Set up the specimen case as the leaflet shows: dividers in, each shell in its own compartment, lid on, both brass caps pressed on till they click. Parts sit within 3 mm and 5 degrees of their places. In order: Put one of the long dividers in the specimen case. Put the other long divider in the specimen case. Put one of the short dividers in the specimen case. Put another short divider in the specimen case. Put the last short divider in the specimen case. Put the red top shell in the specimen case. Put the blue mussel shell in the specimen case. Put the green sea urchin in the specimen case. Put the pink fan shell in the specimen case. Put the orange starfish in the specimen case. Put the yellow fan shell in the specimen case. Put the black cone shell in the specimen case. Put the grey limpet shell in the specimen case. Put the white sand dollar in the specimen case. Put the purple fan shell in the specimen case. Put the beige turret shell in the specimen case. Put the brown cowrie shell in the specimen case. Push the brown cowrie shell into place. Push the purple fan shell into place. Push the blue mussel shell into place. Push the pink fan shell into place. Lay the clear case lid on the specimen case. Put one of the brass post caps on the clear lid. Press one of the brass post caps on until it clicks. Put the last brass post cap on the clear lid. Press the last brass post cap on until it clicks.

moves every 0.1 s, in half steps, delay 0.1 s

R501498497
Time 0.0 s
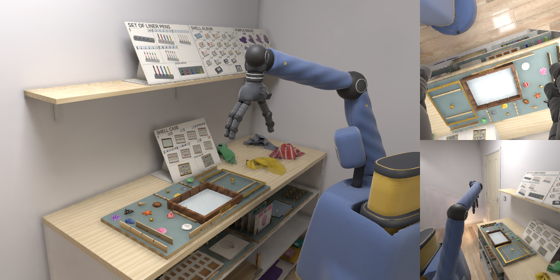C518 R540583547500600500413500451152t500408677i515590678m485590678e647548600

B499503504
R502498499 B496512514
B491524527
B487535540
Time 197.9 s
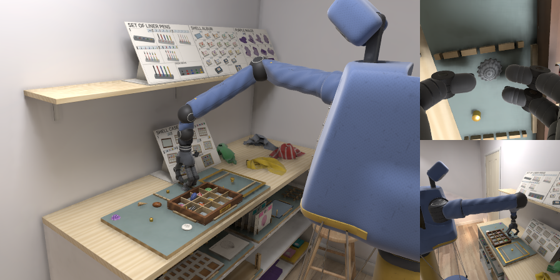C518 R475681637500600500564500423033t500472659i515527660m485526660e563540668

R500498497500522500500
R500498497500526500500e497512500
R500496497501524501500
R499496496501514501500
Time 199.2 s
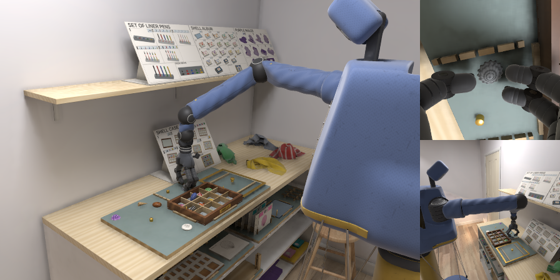C518 R475684637500600500560500420033t500472659i515527660m485526660e563541668

R500518497
hold
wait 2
Rt500507500i500496501m500495500
hold
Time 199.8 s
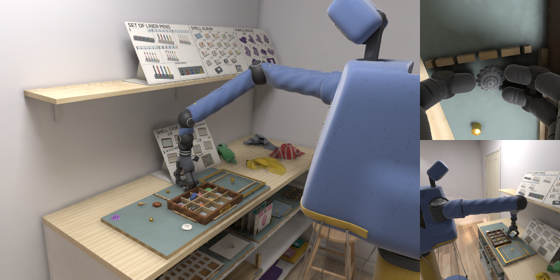C518 R475688637500600499563499422032t500472659i515526660m485526660e562544668

R503500497i500496501m500495500
Rt500499499i500499499m500499499
Rt500501499i500498499m500499499
hold
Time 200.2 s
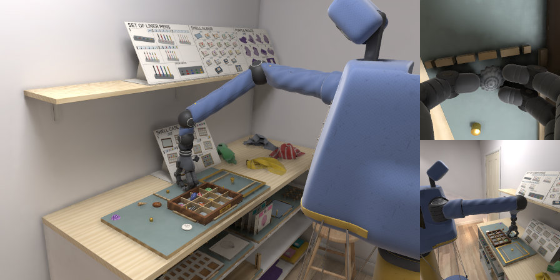C518 R475688637500600500563500422024t500476659i515524660m485522660e562544668

Rt500502499i500498499
Rm500499500
hold
Rt500502499
hold
R497498494501496501500
R487498490501488501500
R477498486500480500500e470498477
R470496485500472500500
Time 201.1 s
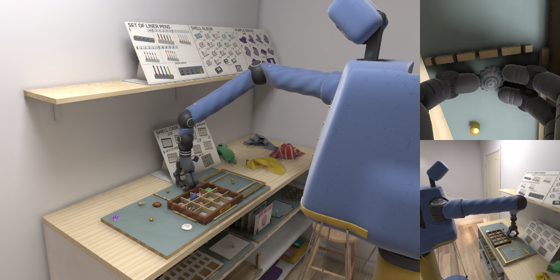C518 R474688636500600500566500425024t500476658i515524660m485521660e561544667

R470496485501472501500
R474496486501476501500
R483496489501484501500
hold
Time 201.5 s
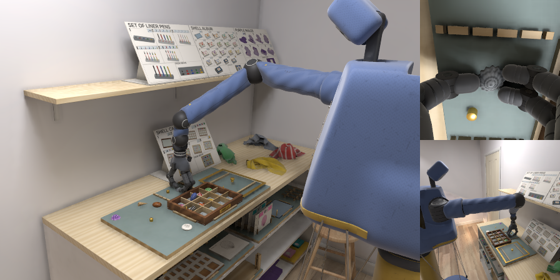C518 R468688634500600500579500439024t500476658i515524660m485521660e555542662

hold
R501498499500500500500i500498500
hold
Ri500499500
